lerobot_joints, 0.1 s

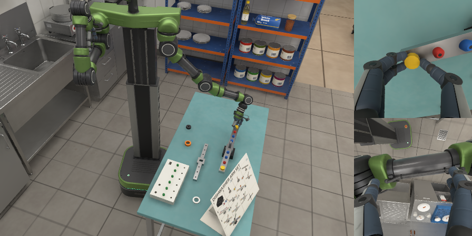R joints -4 81 128 -3 111 2, 253 -200 1659, 0 0 -100, 100 0 0, 126, tips 0 -75 146, 12 74 147, -12 74 147. L joints 94 37 37 29 -100 46, 94 756 950, -1 2 -100, 78 -62 -2, 22, tips 0 20 145, 12 -19 146, -12 -19 146. Torso joints 844. Base. Camera 1689 402 2451, -73 -5 -68, -9 100 3
{"right_j1.pos": -4.1, "right_j2.pos": 81.0, "right_j3.pos": 128.3, "right_j4.pos": -2.8, "right_j5.pos": 110.7, "right_j6.pos": 2.1, "right_grip.pos": 100, "right_thumb_x.pos": 0.0, "right_thumb_y.pos": -74.9, "right_thumb_z.pos": 145.6, "right_index_x.pos": 11.5, "right_index_y.pos": 73.6, "right_index_z.pos": 146.7, "right_middle_x.pos": -11.5, "right_middle_y.pos": 73.6, "right_middle_z.pos": 146.7, "left_j1.pos": 94.1, "left_j2.pos": 36.9, "left_j3.pos": 36.6, "left_j4.pos": 28.6, "left_j5.pos": -100.2, "left_j6.pos": 45.6, "left_grip.pos": 17, "left_thumb_x.pos": 0.0, "left_thumb_y.pos": 20.1, "left_thumb_z.pos": 145.1, "left_index_x.pos": 11.5, "left_index_y.pos": -18.9, "left_index_z.pos": 146.4, "left_middle_x.pos": -11.5, "left_middle_y.pos": -19.0, "left_middle_z.pos": 145.9, "t1.pos": 844.1, "forward.pos": 0.0, "left.pos": 0.0, "turn_left.pos": 0.0}

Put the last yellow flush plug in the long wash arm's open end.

{"right_j1.pos": -3.9, "right_j2.pos": 81.0, "right_j3.pos": 128.3, "right_j4.pos": -2.7, "right_j5.pos": 110.7, "right_j6.pos": 2.0, "right_grip.pos": 100, "right_thumb_x.pos": 0.0, "right_thumb_y.pos": -74.8, "right_thumb_z.pos": 145.6, "right_index_x.pos": 11.5, "right_index_y.pos": 73.6, "right_index_z.pos": 146.8, "right_middle_x.pos": -11.5, "right_middle_y.pos": 73.6, "right_middle_z.pos": 146.8, "left_j1.pos": 93.9, "left_j2.pos": 37.9, "left_j3.pos": 35.0, "left_j4.pos": 27.9, "left_j5.pos": -100.6, "left_j6.pos": 44.4, "left_grip.pos": 21, "left_thumb_x.pos": 0.0, "left_thumb_y.pos": 23.1, "left_thumb_z.pos": 145.1, "left_index_x.pos": 11.5, "left_index_y.pos": -22.0, "left_index_z.pos": 146.4, "left_middle_x.pos": -11.5, "left_middle_y.pos": -22.0, "left_middle_z.pos": 145.9, "t1.pos": 844.1, "forward.pos": -0.2, "left.pos": 0.1, "turn_left.pos": 0.0}
